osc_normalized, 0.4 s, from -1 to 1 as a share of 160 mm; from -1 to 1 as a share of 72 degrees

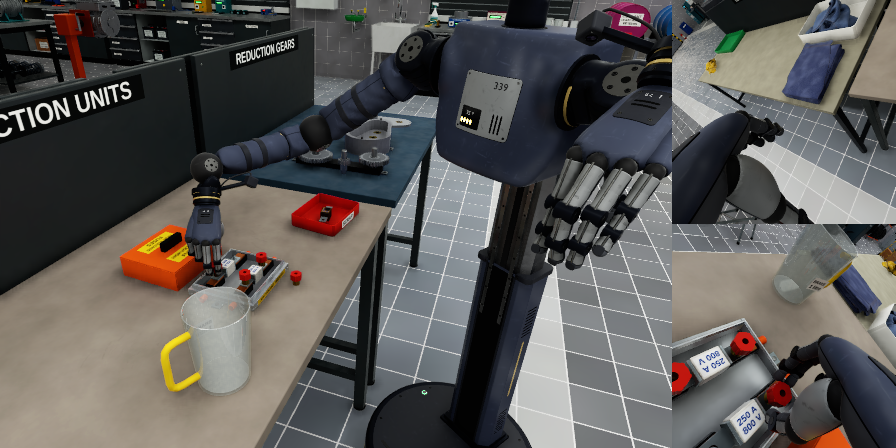R 567 -330 62, 0 -1 -100, 50 87 -1, 32, tips 15 23 124, 23 70 126, 6 70 125, -10 40 66, -21 39 59. L 438 370 447, 0 0 -100, -100 0 0, 96, tips 15 12 123, 21 -106 124, 4 -106 125, -13 -107 122, -28 -104 102. Base. Camera 864 549 659, -51 -71 -48, -82 58 2

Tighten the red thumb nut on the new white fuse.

[0.003, -0.005, 0.000, 0.003, 0.000, 0.540, 0.55, 0.000, 0.034, 0.000, 0.000, -0.037, 0.000, 0.000, -0.031, 0.000, 0.000, 0.000, 0.000, 0.000, 0.000, 0.000, 0.000, 0.000, 0.000, 0.000, 0.000, 0.000, -1.00, 0.000, 0.000, 0.000, 0.000, 0.000, 0.000, 0.000, 0.000, 0.000, 0.000, 0.000, 0.000, 0.000, 0.000, 0.000, 0.000, 0.000, 0.000]
